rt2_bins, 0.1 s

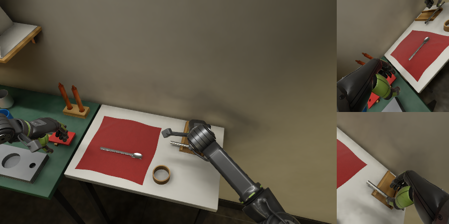R 638 -100 922, 7 1 -100, 99 12 7, 27, tips 15 26 125, 21 68 125, 4 68 125, -13 68 122, -27 70 109. L 461 335 972, -1 0 -100, -97 24 1, 40, tips 15 -20 124, 21 -74 126, 4 -75 125, -12 -75 122, -28 -77 109. Base. Camera 127 -118 1666, 63 14 -76, 26 -97 3

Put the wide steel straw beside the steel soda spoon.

0 128 128 127 128 128 128 182 128 128 128 128 128 128 128 128 128 128 128 128 128 128 128 128 128 128 128 128 128 148 128 128 128 128 128 128 128 128 128 128 128 128 128 128 128 128 128 128
